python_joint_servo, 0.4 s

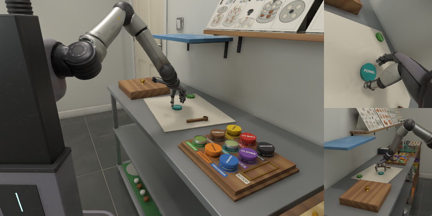R joints 129 17 -49 112 -51 30 63, 367 -499 41, -1 0 -100, 73 -69 -1, 63, tips 13 2 105, 20 77 105, 5 77 105, -8 34 55. Torso joints 709. Base. Camera -619 -427 416, 92 1 -38, 1 -100 0
arm.servo_j([2.256, 0.301, -0.859, 1.963, -0.889, 0.524, 1.095])
arm.gripper.move(0.063)
arm.move_thumb(0.013, 0.002, 0.105)
arm.move_index(0.020, 0.077, 0.105)
arm.move_middle(0.005, 0.077, 0.105)
arm.move_ring(-0.008, 0.034, 0.055)
torso.move(0.709)
base.move(0.000, 0.000, 0.000)

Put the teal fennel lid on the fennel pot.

arm.servo_j([2.225, 0.304, -0.843, 1.948, -0.857, 0.531, 1.084])
arm.move_thumb(0.013, 0.001, 0.105)
arm.move_middle(0.005, 0.077, 0.106)
